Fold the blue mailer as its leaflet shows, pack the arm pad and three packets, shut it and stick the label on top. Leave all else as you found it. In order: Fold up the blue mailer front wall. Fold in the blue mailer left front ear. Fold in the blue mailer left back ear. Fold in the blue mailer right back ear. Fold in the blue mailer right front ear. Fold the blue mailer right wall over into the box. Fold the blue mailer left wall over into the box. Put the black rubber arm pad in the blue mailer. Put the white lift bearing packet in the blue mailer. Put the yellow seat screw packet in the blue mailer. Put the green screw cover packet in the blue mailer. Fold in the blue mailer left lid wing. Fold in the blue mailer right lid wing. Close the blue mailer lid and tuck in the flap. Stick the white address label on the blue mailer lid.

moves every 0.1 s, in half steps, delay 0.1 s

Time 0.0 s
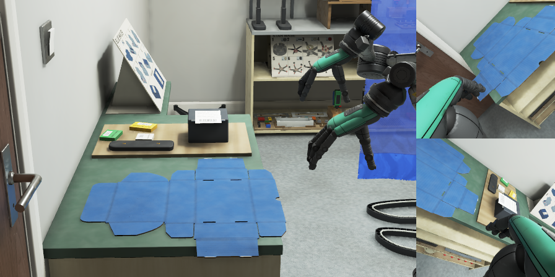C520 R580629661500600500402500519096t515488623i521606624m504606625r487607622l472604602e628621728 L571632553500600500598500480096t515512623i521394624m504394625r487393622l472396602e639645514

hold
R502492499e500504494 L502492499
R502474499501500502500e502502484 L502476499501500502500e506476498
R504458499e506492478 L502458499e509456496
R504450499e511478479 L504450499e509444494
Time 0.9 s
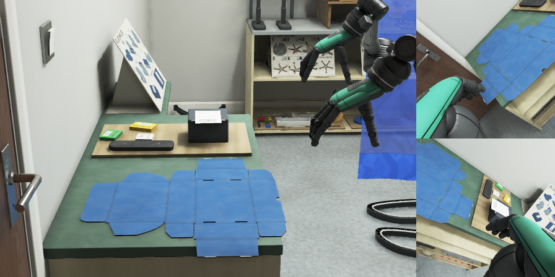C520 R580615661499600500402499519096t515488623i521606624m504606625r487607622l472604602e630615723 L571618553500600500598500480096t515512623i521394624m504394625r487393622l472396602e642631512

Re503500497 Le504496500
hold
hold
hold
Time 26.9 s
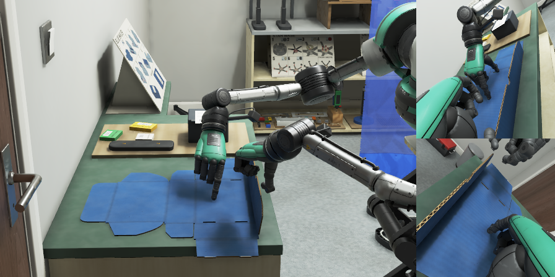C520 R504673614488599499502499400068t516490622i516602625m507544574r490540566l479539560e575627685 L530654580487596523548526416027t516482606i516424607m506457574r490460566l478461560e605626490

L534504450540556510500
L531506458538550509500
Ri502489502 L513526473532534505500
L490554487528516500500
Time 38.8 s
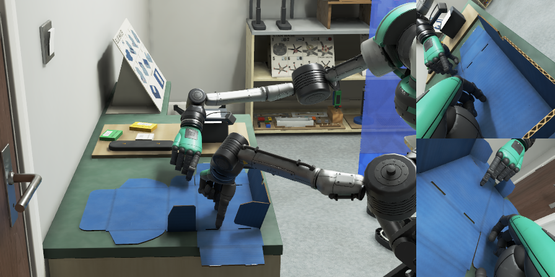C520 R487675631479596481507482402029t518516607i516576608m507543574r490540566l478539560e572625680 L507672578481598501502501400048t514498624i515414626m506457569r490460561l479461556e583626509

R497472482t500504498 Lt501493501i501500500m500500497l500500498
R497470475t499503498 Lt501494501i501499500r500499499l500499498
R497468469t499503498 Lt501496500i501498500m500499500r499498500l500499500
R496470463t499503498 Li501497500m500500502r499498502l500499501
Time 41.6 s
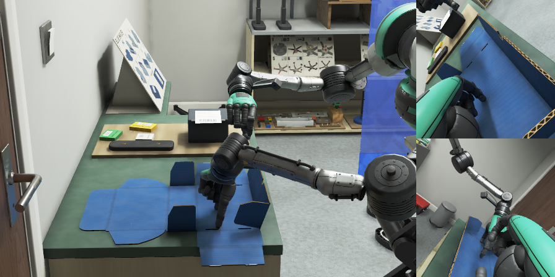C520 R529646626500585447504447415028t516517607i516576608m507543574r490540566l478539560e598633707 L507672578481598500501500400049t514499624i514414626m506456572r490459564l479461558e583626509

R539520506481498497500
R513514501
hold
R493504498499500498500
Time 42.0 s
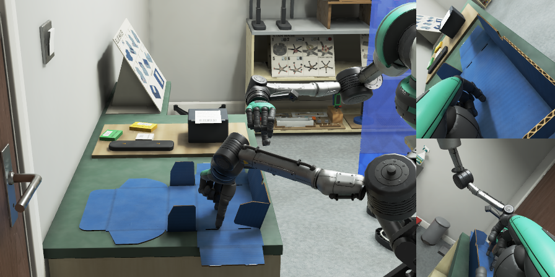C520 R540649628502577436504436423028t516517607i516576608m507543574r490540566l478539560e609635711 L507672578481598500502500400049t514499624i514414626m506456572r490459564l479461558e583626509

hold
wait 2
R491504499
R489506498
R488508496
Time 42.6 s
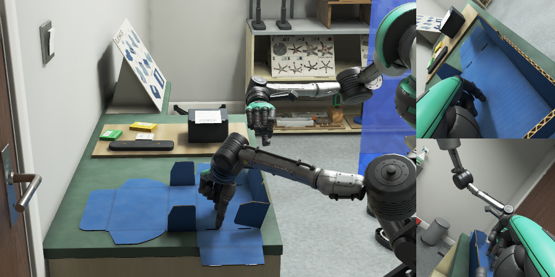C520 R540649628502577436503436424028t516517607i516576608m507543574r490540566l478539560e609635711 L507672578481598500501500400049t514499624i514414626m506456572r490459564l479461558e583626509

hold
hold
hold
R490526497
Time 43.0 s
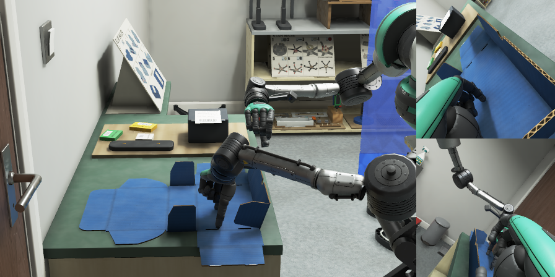C520 R539649628502577436503436424028t516517607i516576608m507543574r490540566l478539560e609635710 L507672578481598500501500400049t514499624i514414626m506456572r490459564l479461558e583626509

R486550497
R483558496
R476552499502500499500
R458534502508500499500
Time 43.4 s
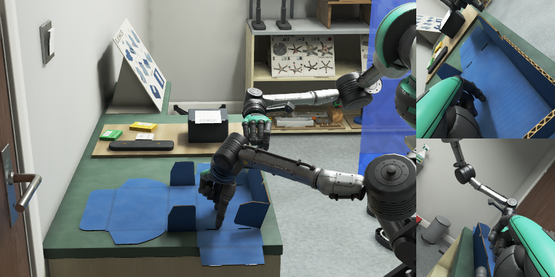C520 R537659627502576436503436424028t516517607i516576608m507543574r490540566l478539560e608638707 L507672578481598500501500400049t514499624i514414626m506456572r490459564l479461558e583626509

R439514503514500499500
R431506495522500500500
R431506484522500500500
R437508471514500499500t499500500
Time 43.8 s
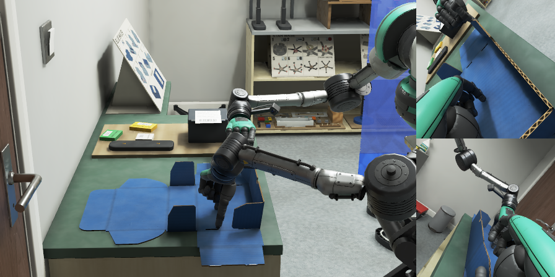C520 R524662627502584446504446416028t517517607i516576608m507543574r490540566l478539560e595637700 L507672578481598500501500400049t514499624i514414626m506456572r490459564l479461558e583626509

R447512458504500500500
R464514447494502500500t498501499e471504464
R479516442485502500500
R497514443480500499500
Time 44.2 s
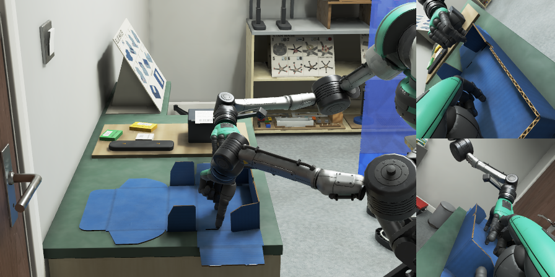C520 R517664618502583445503445417027t516517607i516576608m507543574r490540566l478539560e589637693 L507672578481598500501500400049t514499624i514414626m506456572r490459564l479461558e583626509

R512510448480500499500
R520508458487500501500
R524506469
R525506482t500499500
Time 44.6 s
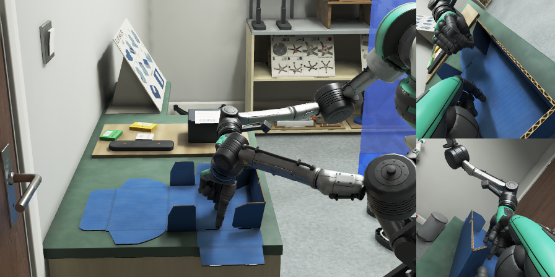C520 R522665607502577436504436423026t515518606i516576608m507543574r490540566l478539560e592642688 L507672578481598500501500400049t514499624i514414626m506456572r490459564l479461558e583626509

R514504492
R479500502503500503500
R444496511507502506500t501499500
R418490526513502510500
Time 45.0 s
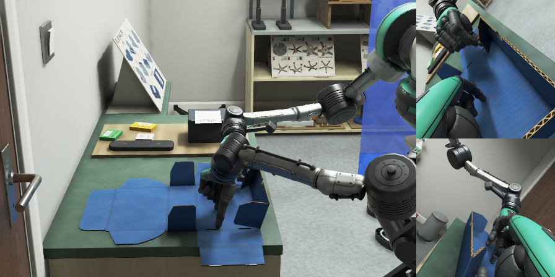C520 R519664607500578438505438422027t515517606i516576608m507543574r490540566l478539560e590641688 L507672578481598500502500400049t514499624i514414626m506456572r490459564l479461558e583626509

R407486543520502514500
R428480569532502511500
R460478591542504507500e480446549
R487484604543506507500e502452566
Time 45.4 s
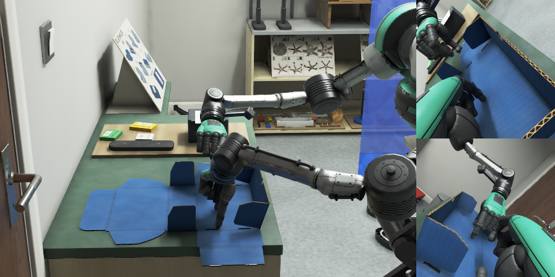C520 R505660622491590456509457410027t516517606i516576608m507543574r490540566l478539560e581631690 L507672578481598500501500400049t514499624i514414626m506456572r490459564l479461558e583626509

R502496609540506504500e518462564
R514512606533504502500e532474560
R522528599525502503500
R518548583516502502500
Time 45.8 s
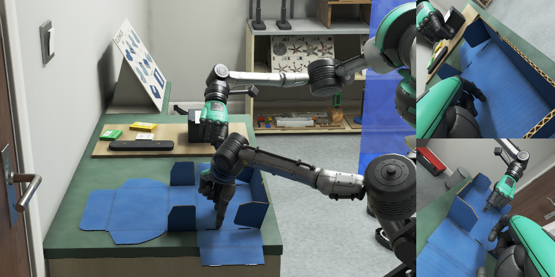C520 R507661643486597479507479402027t516517606i516576608m507543574r490540566l478539560e585626701 L507672578481598500501500400049t514499624i514414626m506456572r490459564l479461558e583626509

R506562564509500501500
R499564537504500500500
R496556512
R495540498
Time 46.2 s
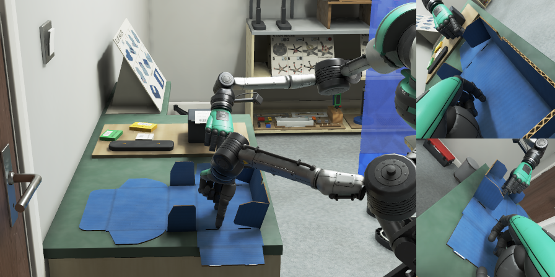C520 R510674655485598484506485401027t516517606i516576608m507543574r490540566l478539560e592627706 L507672578481598500501500400049t514499624i514414626m506456572r490459564l479461558e583626509

R495522493
R494510490
R494506485
R495506483
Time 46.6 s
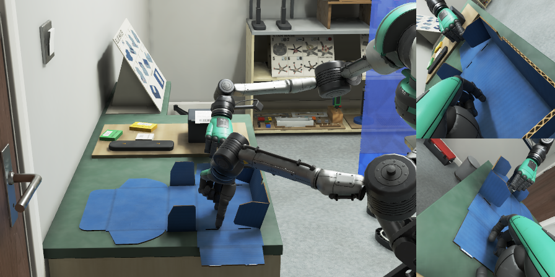C520 R510676654484598484506485401027t516517606i516576608m507543574r490540566l478539560e592628705 L507672578481598500501500400049t514499624i514414626m506456572r490459564l479461558e583626509

R494506485
R494506491
hold
Rt500501500
hold
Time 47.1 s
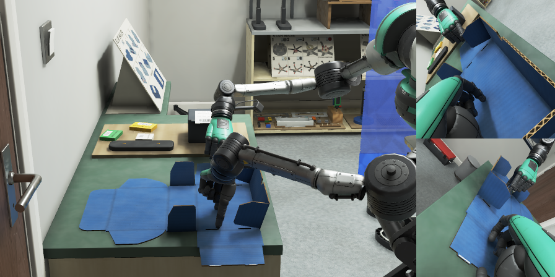C520 R510676652484598485506486401028t516517607i516576608m507543574r490540566l478539560e591629704 L507672579481598500501500400049t514499624i514414626m506456572r490459564l479461558e583626509

hold
R494508491
R495506487
R496498489t500502499 L500544496
R494490491
R494478490
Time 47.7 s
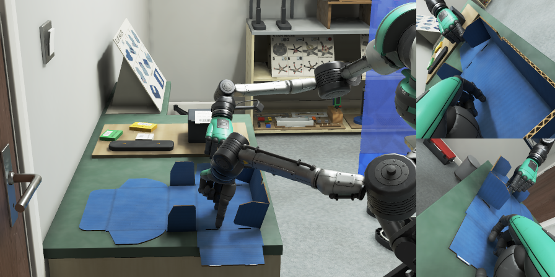C520 R510676652484598485506486401029t516515608i516576608m507543574r490540566l478539560e591629704 L507672579481598500501501400049t514499624i514414626m506456572r490459564l479461558e583626509

R494470485t500504498
R496466478
R495466472
R495472465t499504498
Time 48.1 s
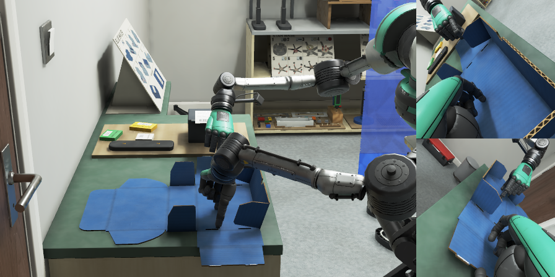C520 R510668650484598485506486401029t517516607i516576608m507543574r490540566l478539560e590626705 L507672579481598500501501400049t514499624i514414625m506456572r490459564l479461558e583626509

R495478465t499504498e491492499
R496494489t499504498
R495514519
R492536533
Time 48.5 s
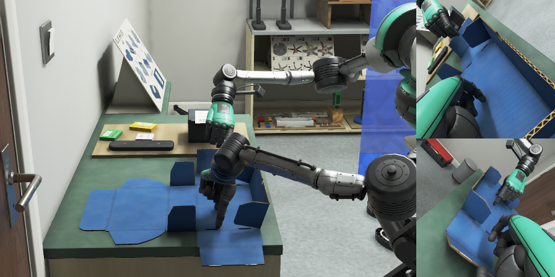C520 R510664648484598485506486401025t516520605i516576608m507543574r490540566l478539560e590625706 L507672579481598500502501400049t514499624i514414625m506456572r490459564l479461558e583626509

R492550533t501498501
R495554519
R494546507t500497501
R494530491
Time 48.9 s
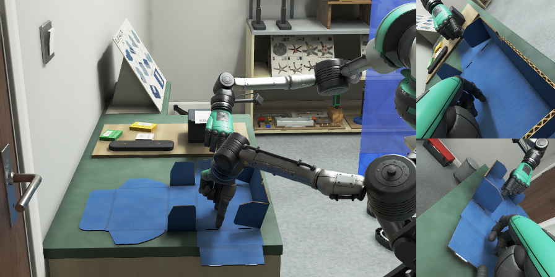C520 R510673653485598484506485401026t516519606i516576608m507543574r490540566l478539560e591628705 L507672578481598500502500400049t514499624i514414625m506456572r490459564l479461558e583626508

R495512481
R494498474
R495490472
R494476479
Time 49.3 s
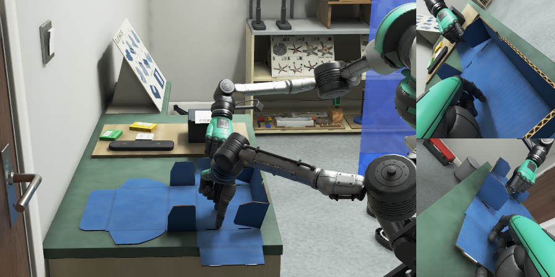C520 R510675650485598484506485401027t516517606i516576608m507543574r490540566l478539560e591628704 L507672579481598500502500400049t514499624i514414625m506456572r490459564l479461558e583626509

R494464479
R494454474
R496448467
R495446461
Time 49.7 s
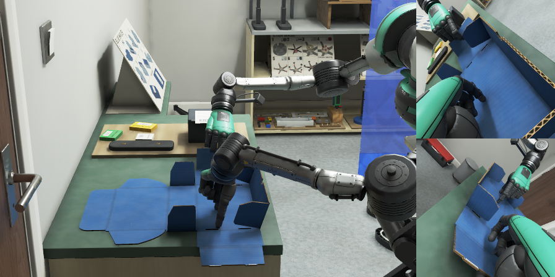C520 R510666645484598485506485401027t516517606i516576608m507543574r490540566l478539560e589626704 L507672579481598500502500400049t514499624i514414625m506456572r490459564l479461558e583626509

R494450453e481484495
R494456446
R494462442
R496470439t501500500
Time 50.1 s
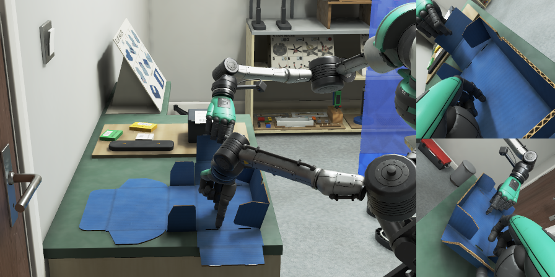C520 R511654635484598485506486401027t516517606i516576608m507543574r490540566l478539560e585624702 L507672579481598500502500400049t514499624i514414625m506456572r490459564l479461558e583626509

R494476440
R494486440
R496494439
R495502444
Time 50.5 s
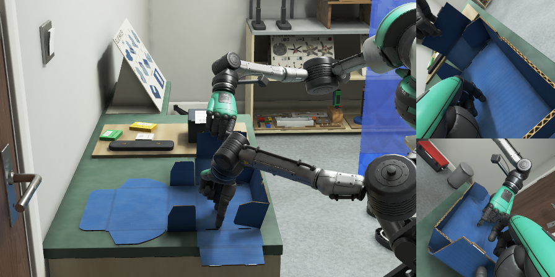C520 R511649623485598485506485401028t517517607i516576608m507543574r490540566l478539560e581624698 L507672579481598500502500400049t514499624i514414625m506456572r490459564l479461558e583626509

R495508448t500501500
R494512453
R492510464
R494506511t499501500
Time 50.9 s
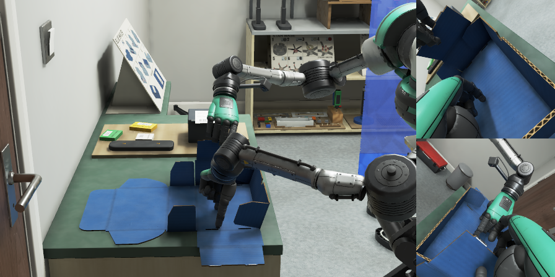C520 R512649611484598485506486401028t517517607i516576608m506544575r490540566l478539560e577625691 L507672579481598500502500400049t514499624i514414625m506456572r490459564l479461558e583626509

R487498555
R463494564m499500500
R434490550501500502500
R413498530506502509500
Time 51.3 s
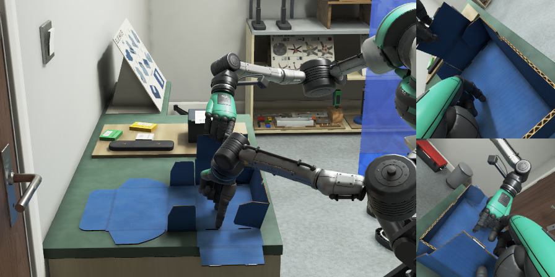C520 R509648619484598485506485401027t516518607i516576608m506543574r490540566l478539560e578624694 L507672579480598500502500400049t514499624i514414625m506456572r490459564l479461558e583626509

R404512514511504517500e465472464
R406534496517504526500t499500500m501500500e469480460
R414554484520504529500
R438570484514504520500t500499500
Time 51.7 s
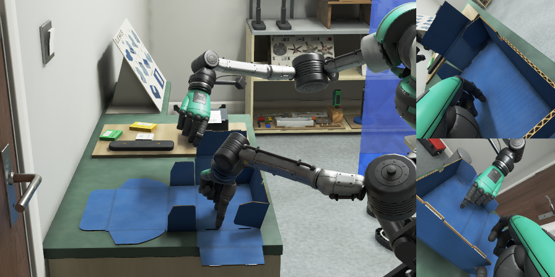C520 R490650623472596491506493400027t516518607i516576608m506544574r490540566l478539560e571619686 L507672579481598500502500400049t514499624i514414625m506456572r490459564l479461558e583626509

R460572492507504512500
R478564498
R487546499
R490528497
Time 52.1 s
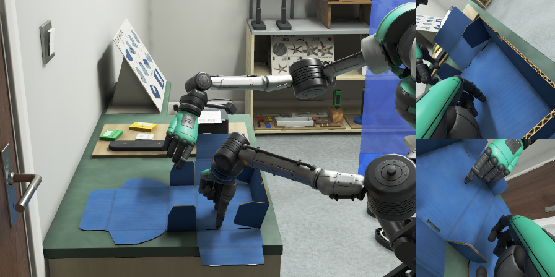C520 R481663621463593498504499400028t516517607i516576608m507544574r490540566l478539560e570621680 L507672579481598500502500400049t514499624i514414625m506456572r490459564l479461558e583626509

hold
hold
hold
Rt501505500i501495500
hold
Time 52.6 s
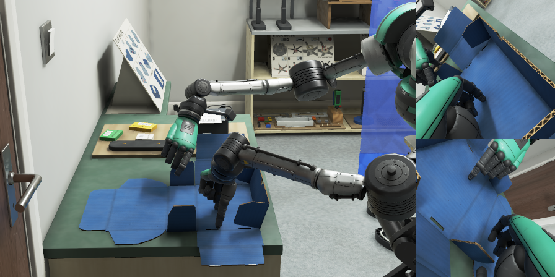C520 R480666621462593498504499400028t516517607i516576608m507544574r490540566l478539560e570622679 L507672579481598500502500400049t514499624i514414625m506456572r490459564l479461558e583626509

Rt501505500i501495500
Ri500495500
Ri500495500
Rt500501500i500495500
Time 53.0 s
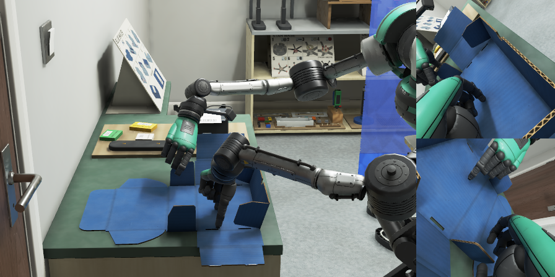C520 R480666621462593498504500400020t517522607i517570608m507544574r490540566l478539560e570622679 L507672579481598500502500400049t514499624i514414625m506456572r490459564l479461558e583626509

Rt499496500i500495500
Ri500495500
Ri501495500
Ri501495500
